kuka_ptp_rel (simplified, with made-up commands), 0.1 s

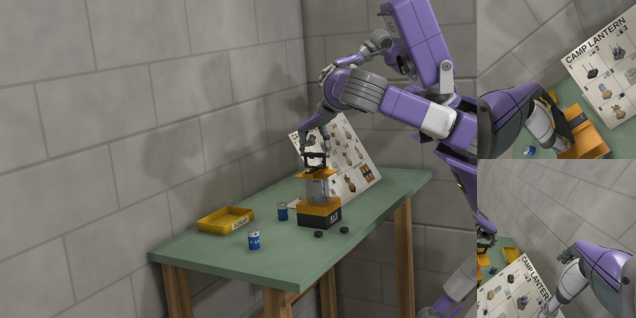R joints 112 117 -31 128 -72 73 -158, 321 -382 391, 34 0 -94, 94 0 34, 96, tips 15 -12 123, 21 106 124, 4 106 125, -13 107 122. L joints 148 14 -97 110 82 -63 68, 441 -118 231, 0 0 -100, -82 57 0, 47, tips 15 -5 124, 15 -90 126, 6 -44 69, -10 -40 61. Torso joints 390. Base. Camera 593 1596 643, 5 -97 -23, -99 -3 -11

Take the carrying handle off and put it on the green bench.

L: PTP_REL {A1 0.21, A2 0.04, A3 0.28, A4 -0.21, A5 0.45, A6 -0.21, A7 -0.34}
L: GRIP(32.0)
L: SET_thumb({thumb_x -0.3, thumb_y -2.3, thumb_z -0.1})
L: SET_index({index_x 0.0, index_y 2.0, index_z 0.0})
L: SET_middle({middle_x 0.0, middle_y 0.0, middle_z -1.0})
L: SET_ring({ring_x 0.0, ring_y -0.5, ring_z -1.0})
